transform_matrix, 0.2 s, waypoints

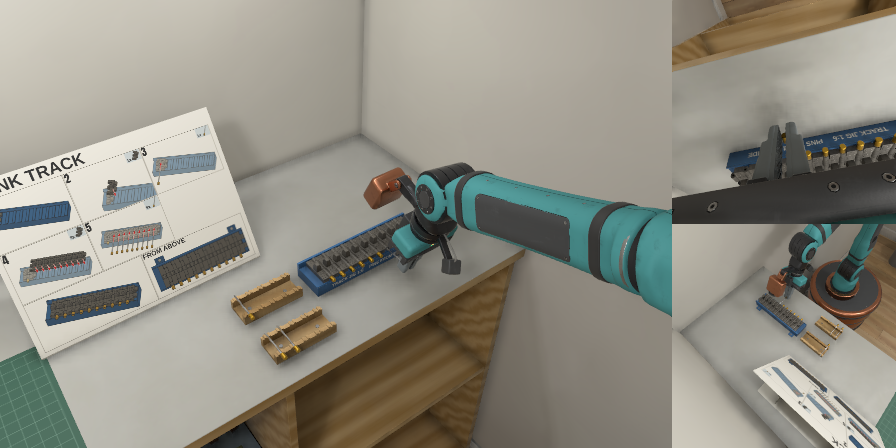R 645 108 35, 33 10 -94, -30 96 0, 6. Camera -109 496 824, 73 -24 -64, -32 -95 0
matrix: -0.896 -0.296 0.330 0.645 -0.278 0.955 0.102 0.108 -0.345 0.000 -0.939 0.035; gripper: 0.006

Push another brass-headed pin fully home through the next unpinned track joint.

matrix: -0.896 -0.296 0.331 0.670 -0.278 0.955 0.102 0.116 -0.346 -0.001 -0.938 0.036; gripper: 0.000
